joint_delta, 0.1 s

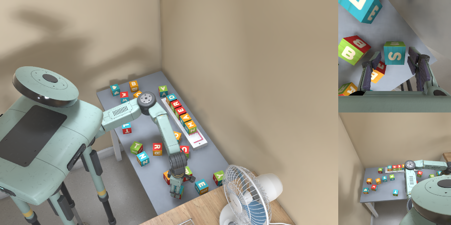R joints 36 100 92 103 81 86 -52, 247 -503 58, 0 -1 -100, -100 -5 0, 68. Torso joints 608. Camera -559 -819 1620, 60 27 -75, 39 -92 -1

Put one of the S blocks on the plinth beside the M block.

R502484521503521483497500
